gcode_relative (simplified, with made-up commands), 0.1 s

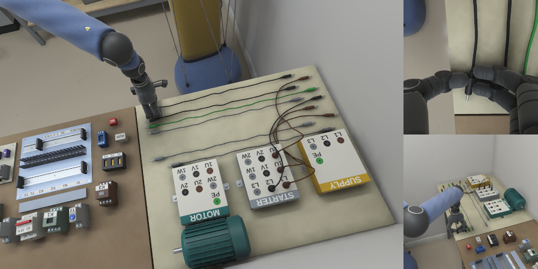R 653 -395 2, 1 1 -100, 99 -16 1, 6, tips 0 -15 157, 15 13 159, -15 13 159. Camera 1202 -291 846, -40 4 -92, 31 95 -9

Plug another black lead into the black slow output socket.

G91 G1 X2.0 Y1.4 Z10.9 A0.7 B-0.3 C0.0 S0.0
M100 (thumb) 0.0 6.0 -5.0
M100 (index) 0.0 -5.1 -4.0
M100 (middle) 0.0 -5.0 -4.0
